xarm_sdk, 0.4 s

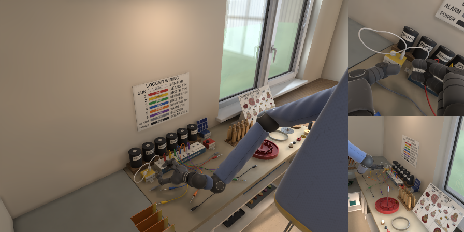R 782 224 87, 92 29 -28, 38 -86 34, 23, tips 0 -23 159, 15 22 160, -15 22 160. Base. Camera -91 650 937, 76 -45 -46, -52 -85 -3
arm.set_servo_cartesian([782.1, 223.9, 87.3, 128.8, -63.8, 71.9])
arm.set_gripper_position(126)
arm.move_thumb(0.0, -23.5, 158.8)
arm.move_index(15.2, 21.6, 160.2)
arm.move_middle(-15.2, 21.7, 160.3)
base.move(0.0, 0.0, 0.0)

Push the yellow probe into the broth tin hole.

arm.set_servo_cartesian([750.9, 216.4, 99.6, 122.8, -25.2, 93.2])
arm.set_gripper_position(125)
arm.move_thumb(0.0, -23.8, 158.8)
arm.move_index(15.2, 21.5, 160.7)
arm.move_middle(-15.2, 21.5, 160.3)
base.move(0.0, 0.1, 0.0)
